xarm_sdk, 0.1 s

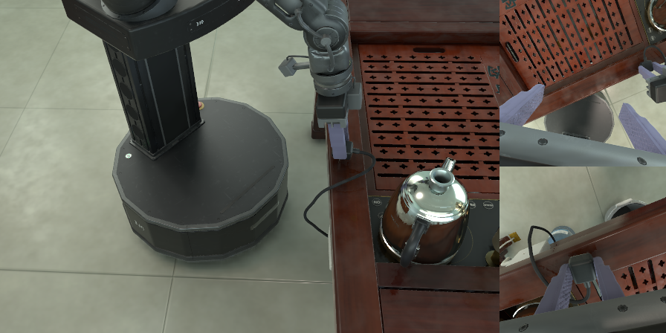R 585 -112 802, 17 9 -98, -49 87 0, 33. L 526 91 1060, 0 0 -100, 0 -100 0, 110. Camera 914 -696 1507, -46 46 -76, 74 67 -3
right.set_servo_cartesian([584.7, -112.1, 802.3, -179.7, 10.9, -150.5])
right.set_gripper_position(256)
left.set_servo_cartesian([525.9, 90.6, 1059.9, -179.9, 0.1, 0.0])
left.set_gripper_position(850)

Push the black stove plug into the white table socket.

right.set_servo_cartesian([581.7, -115.3, 814.3, -179.7, 10.9, -150.6])
right.set_gripper_position(161)
left.set_servo_cartesian([526.1, 90.6, 1059.8, -180.0, 0.1, 0.0])
